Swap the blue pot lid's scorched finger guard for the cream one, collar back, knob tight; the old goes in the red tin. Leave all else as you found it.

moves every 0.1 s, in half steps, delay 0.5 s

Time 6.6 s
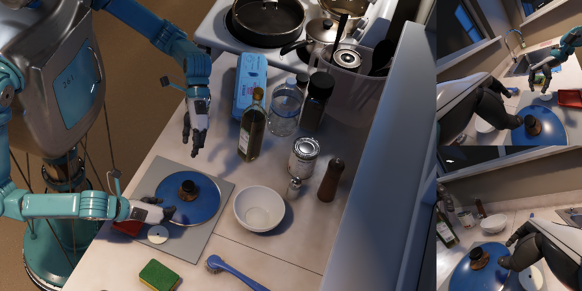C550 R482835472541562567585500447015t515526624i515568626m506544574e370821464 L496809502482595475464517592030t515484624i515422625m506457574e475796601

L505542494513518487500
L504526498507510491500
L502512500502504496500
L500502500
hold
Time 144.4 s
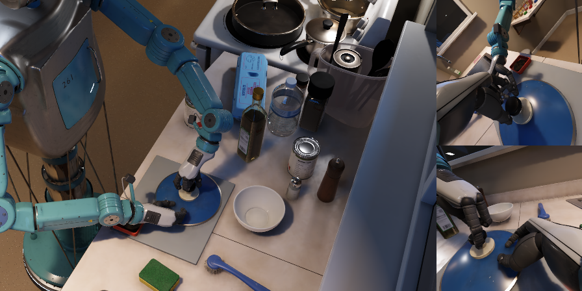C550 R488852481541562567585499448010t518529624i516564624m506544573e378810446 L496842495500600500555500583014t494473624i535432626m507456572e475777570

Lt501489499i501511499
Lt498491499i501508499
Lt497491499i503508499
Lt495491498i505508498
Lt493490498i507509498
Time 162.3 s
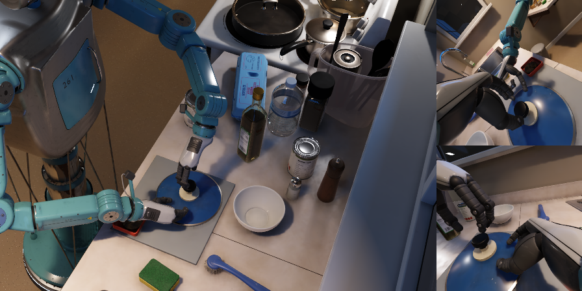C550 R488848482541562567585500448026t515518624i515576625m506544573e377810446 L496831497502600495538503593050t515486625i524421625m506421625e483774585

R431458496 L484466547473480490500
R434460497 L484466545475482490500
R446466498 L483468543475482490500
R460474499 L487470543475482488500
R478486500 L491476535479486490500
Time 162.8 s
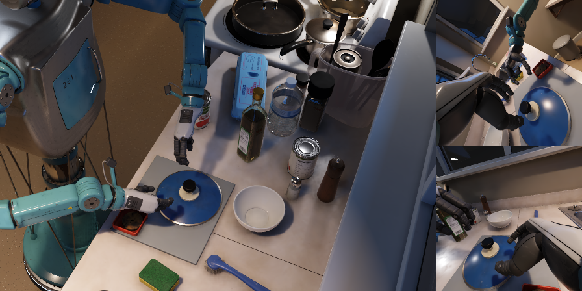C550 R475834481541563566585500448032t515515624i515579625m506544574e366805441 L493821509515595473522523595050t515486625i524421625m506421625e487772613

L494482525485490493500
L497492512
hold
L502500500500498500500
hold
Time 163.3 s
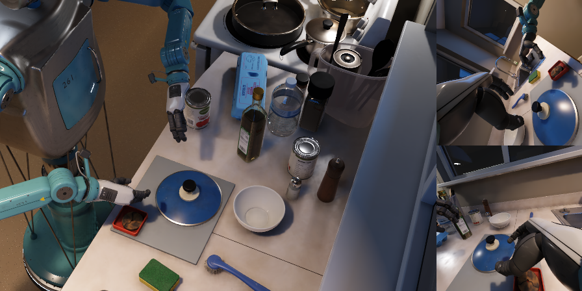C550 R460825480541563566585500448032t515515624i515579625m506544574e352795436 L490812521530584456509543590050t515486625i524421625m506421625e479780634

hold
hold
hold
hold
hold
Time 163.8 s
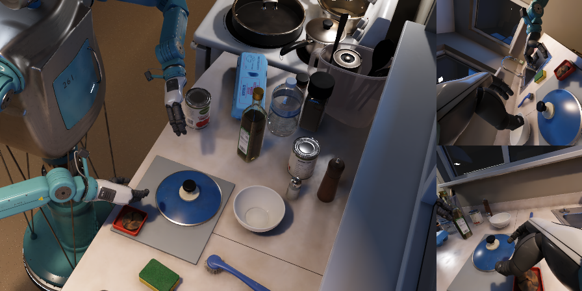C550 R460825480540563567585500448032t515515624i515579625m506544574e351794436 L490810523534582453507547588050t515486625i524421625m506421625e475784639

hold
hold
hold
hold
hold
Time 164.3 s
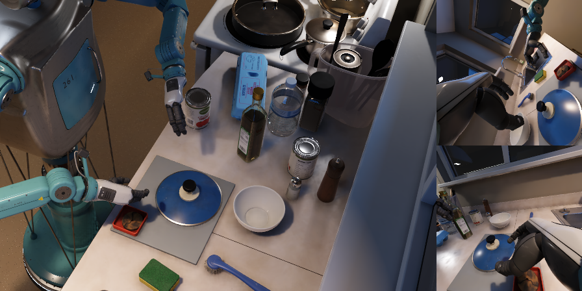C550 R460825480540563567585500448032t515515624i515579625m506544574e351794436 L490810523534582453507547588050t515486625i524421625m506421625e475784639

hold
hold
hold
hold
hold
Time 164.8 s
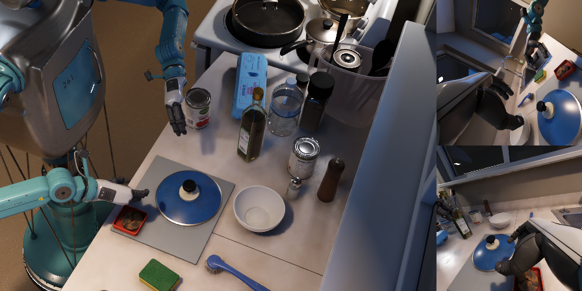C550 R460825480540563567585500448032t515515624i515579625m506544574e351794436 L490810523534582453507547588050t515486625i524421625m506421625e475784639

done
